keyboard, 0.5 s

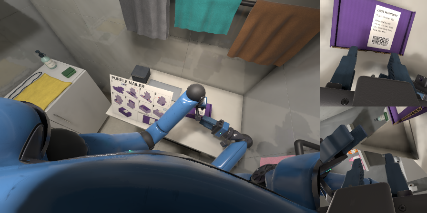R 248 627 249, -84 2 54, -7 99 -15, 36. L 215 601 320, 31 93 20, 93 -26 -25, 50. Base. Camera 749, 0 88 47, 100 0 0

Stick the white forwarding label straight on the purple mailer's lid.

R> a1 r15 s1 L> a22 r20 s2 i6 q2 l9
